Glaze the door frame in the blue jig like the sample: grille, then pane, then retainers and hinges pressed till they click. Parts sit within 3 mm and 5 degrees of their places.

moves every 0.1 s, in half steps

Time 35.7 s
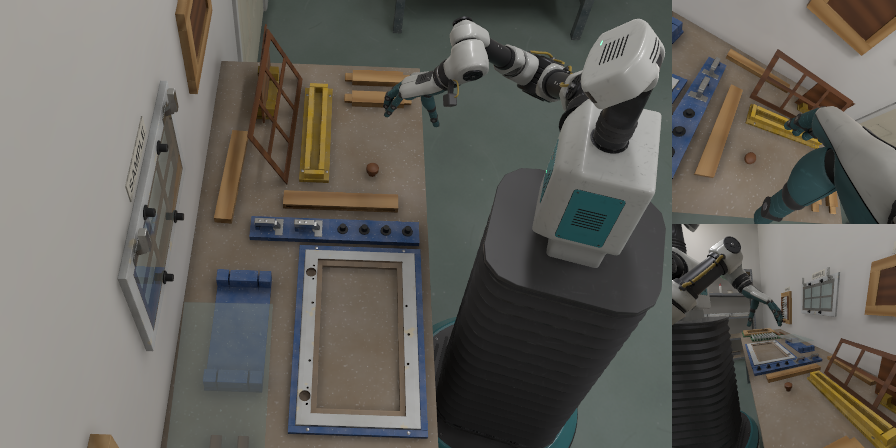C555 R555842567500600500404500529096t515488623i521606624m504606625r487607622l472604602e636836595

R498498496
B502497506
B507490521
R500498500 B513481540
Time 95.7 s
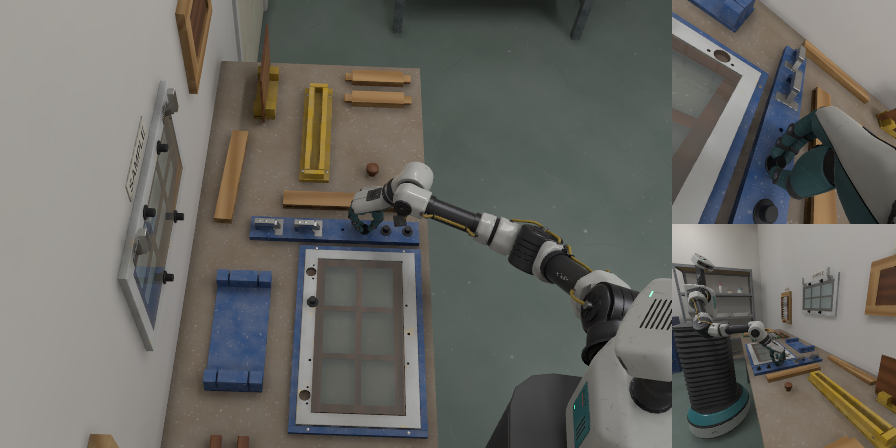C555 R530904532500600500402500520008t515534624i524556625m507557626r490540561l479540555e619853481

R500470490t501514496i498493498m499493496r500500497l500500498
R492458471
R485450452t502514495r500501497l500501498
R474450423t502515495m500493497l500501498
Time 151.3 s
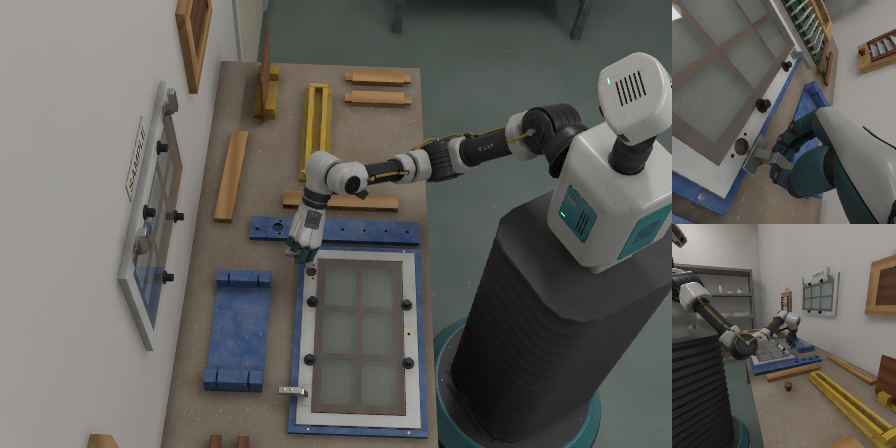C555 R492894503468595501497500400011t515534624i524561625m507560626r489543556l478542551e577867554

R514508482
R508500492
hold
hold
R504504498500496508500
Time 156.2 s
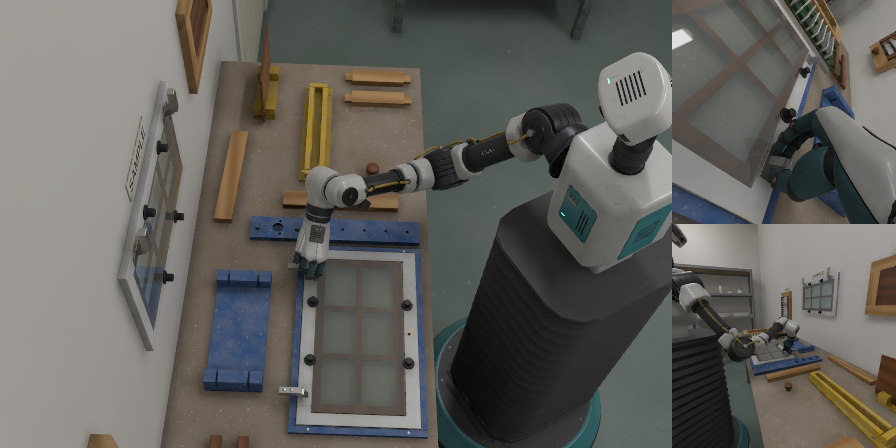C555 R497905501479598498498497400020t515529625i523565625m507564626r490540566l478540559e579870551

R502508498
R504512500
R504518500
R504524502
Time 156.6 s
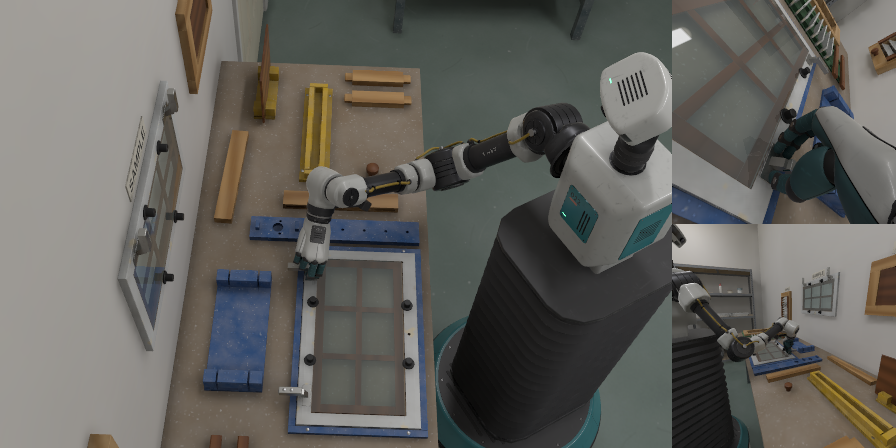C555 R497905501478598497498497400020t514528625i523564625m507564626r490540566l478540559e579870551

R504530502
R506532502t501501499i501501501
R504534502
Rt502502499
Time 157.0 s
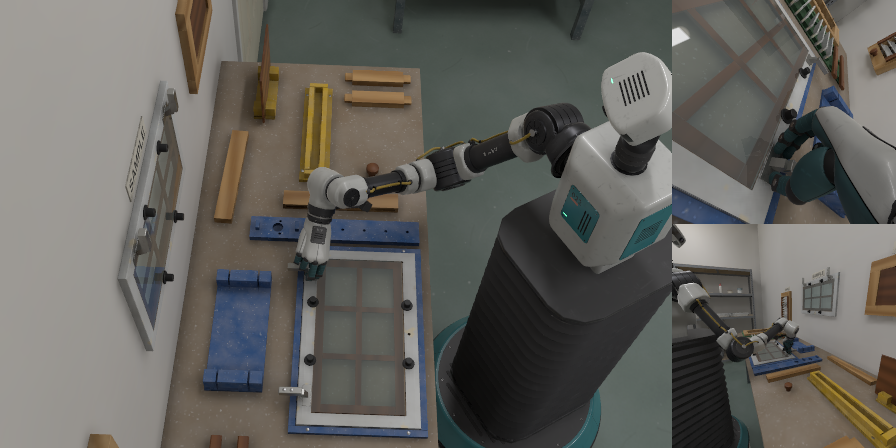C555 R497905501478597497498496400021t514527624i523563625m507564626r490540566l478540559e579870551

hold
R504532504502500496500t502504500i501501501m499498499
Rt502509498i500499500m499496498r500501498l501500498
Rt502514497i500496499m499494497r500500497
Rt502513497i500497499m500496498r500500498
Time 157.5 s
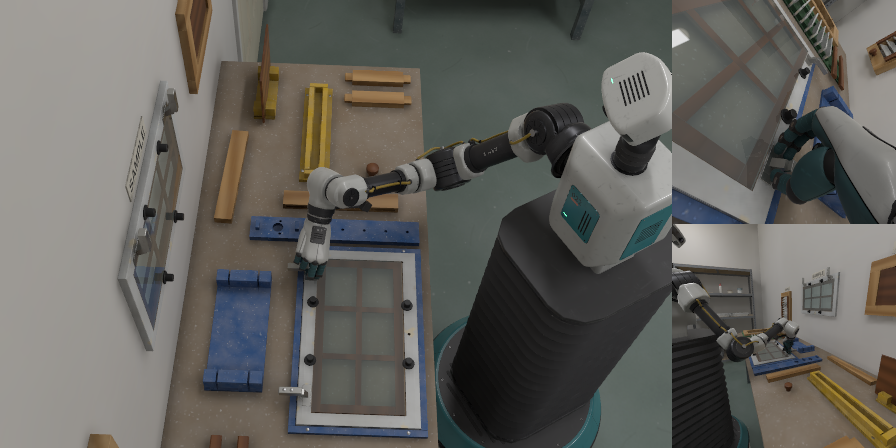C555 R497905500478597496498495400013t514533623i523562624m506560624r490540564l479540558e579870551

R504528504t502504499i501500500m500501500
R504522504t501496501i501504501m500506501r500500502l500500502
R502514504t501493502i501505502m500507502
R502504502t501492502i501505502r500500502
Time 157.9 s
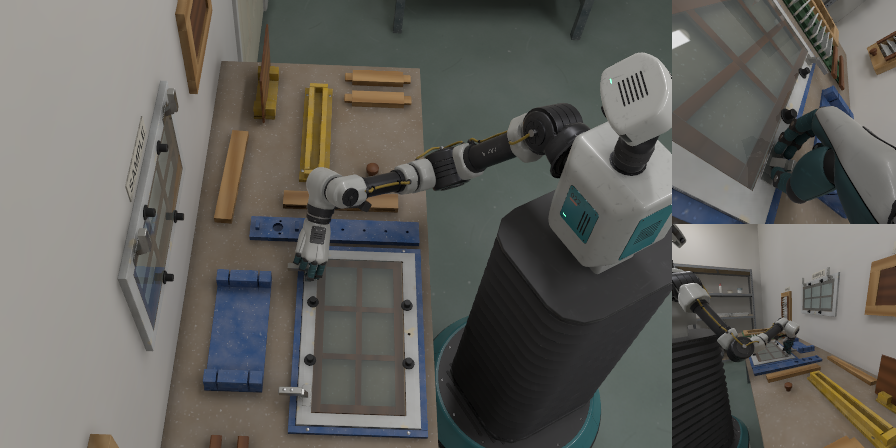C555 R497905501479598496498496400017t514533623i523563624m506566625r490540565l479540559e579870551

R502496502t501490503i501506503
R502482500t502490502i501506502
R502468500i501506502
R502452500t501498500i501503500
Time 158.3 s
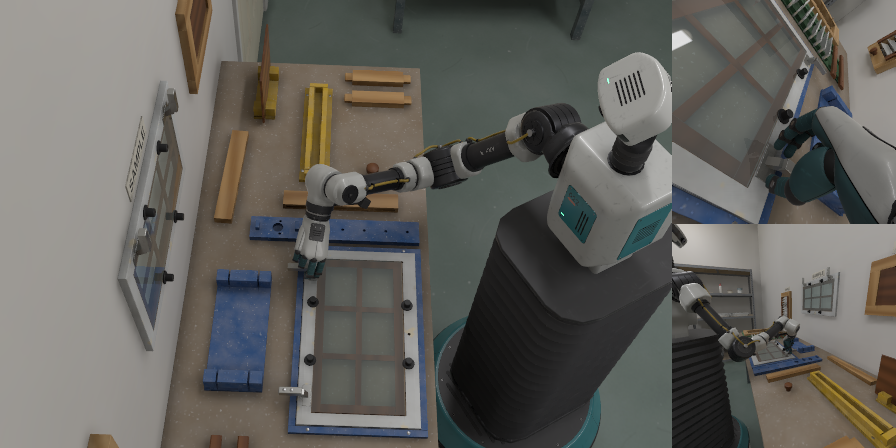C555 R497902501479598497498497400030t516523625i524570626m506567626r490540566l479540559e579869552

R502442504t499502500i500499500
R502432514502498498500t499493499i500508499m500511500
R502418528502498496500t499486499i499515499m500517500
R502410542504496492500
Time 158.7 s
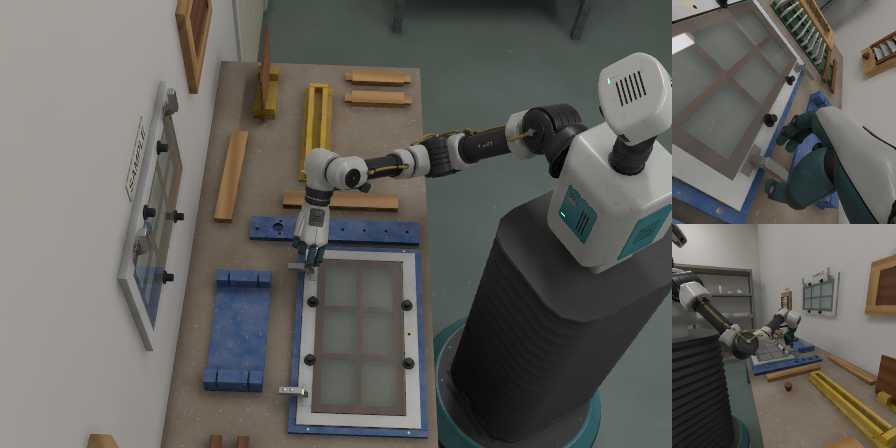C555 R497889505481598498499498400049t515515624i524579626m506579626r490540566l479540559e575865557

R502404550504496492500
R502414546504496492500
R504434534502496494500
R504460520502498496500
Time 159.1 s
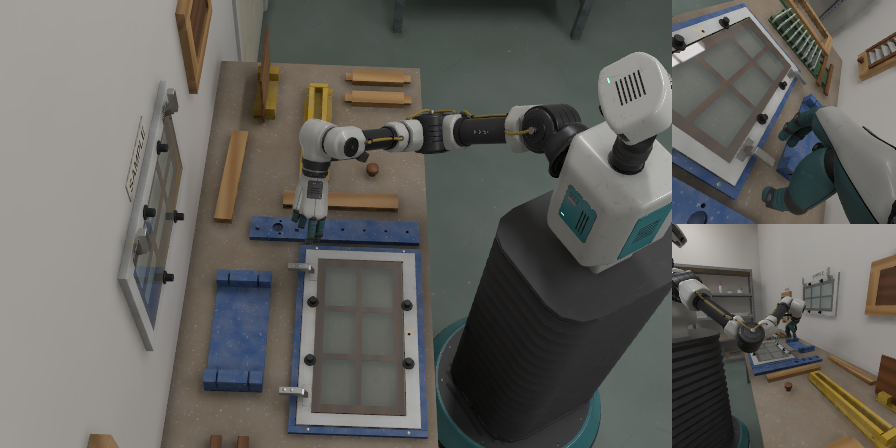C555 R497875513485599500501500400060t515509624i523585625m506584626r490540566l479540559e570854566

hold
R502492502
hold
hold
R502498498
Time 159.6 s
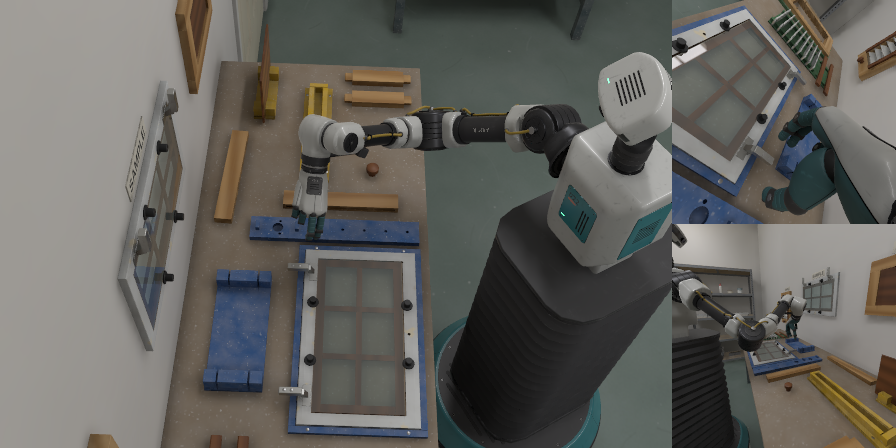C555 R497874513486599500501500400060t515509624i523585625m506584626r490540566l479540559e569853567

hold
hold
hold
hold
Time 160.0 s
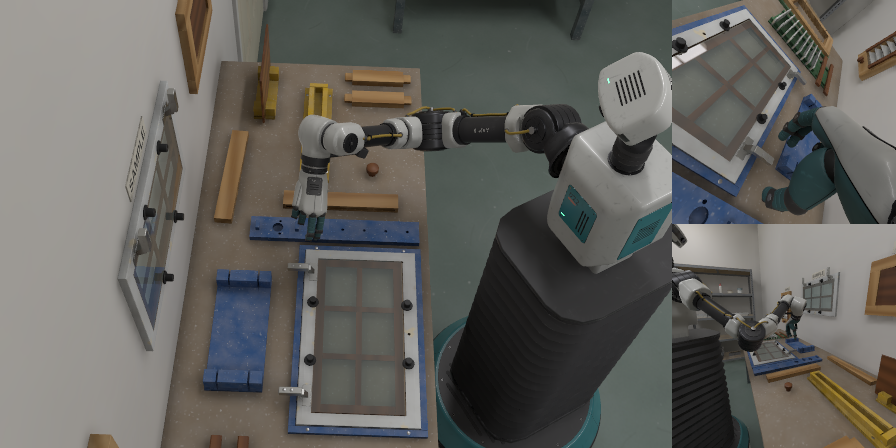C555 R497874513486599500501500400060t515509624i523585625m506584626r490540566l479540559e569853567

hold
hold
hold
hold
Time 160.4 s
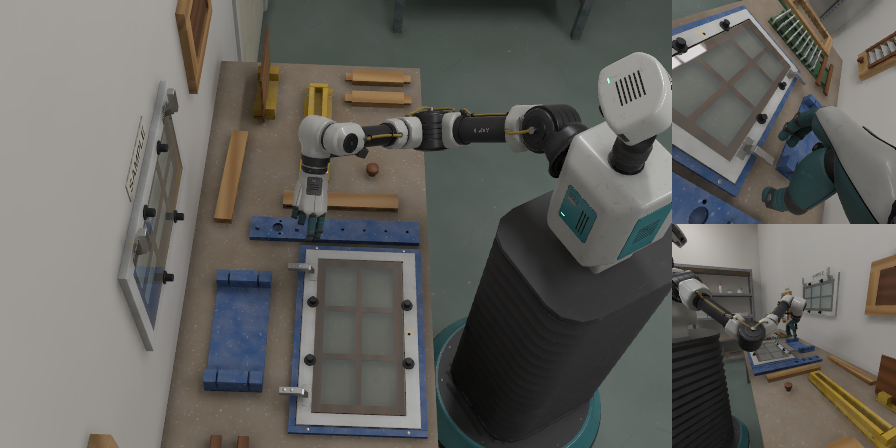C555 R497874513486599500501500400060t515509624i523585625m506584626r490540566l479540559e569853567

done
